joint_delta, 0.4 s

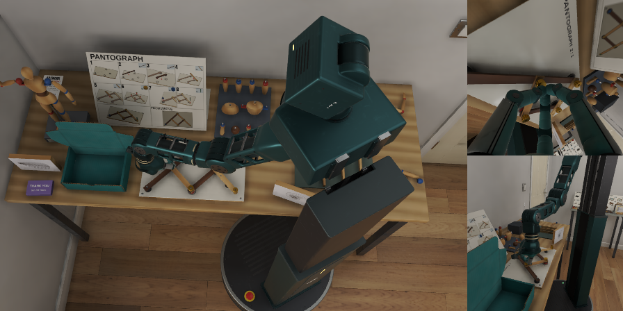R joints -45 29 54 8 -77 131, 406 270 868, 3 -48 -87, 4 -87 49, 0, tips 0 -5 152, 7 4 154, -7 4 154. Torso joints 812. Base. Camera -245 355 2328, 36 -19 -92, -48 -88 0

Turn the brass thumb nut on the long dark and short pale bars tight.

R589402676695458290524t500485501i510506499m489506498 B500500500
